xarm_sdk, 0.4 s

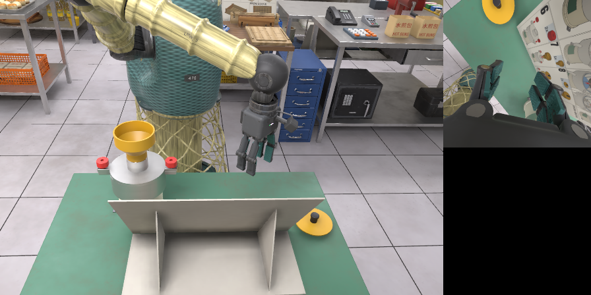R 791 0 210, -2 -1 -100, 50 -86 0, 63. Camera 1412 -339 728, -76 30 -57, 34 94 5
arm.set_servo_cartesian([791.2, -0.3, 209.8, -179.9, 1.0, 30.3])
arm.set_gripper_position(481)

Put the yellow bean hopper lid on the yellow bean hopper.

arm.set_servo_cartesian([832.4, 95.2, 150.4, -180.2, 0.3, 30.4])
arm.set_gripper_position(384)
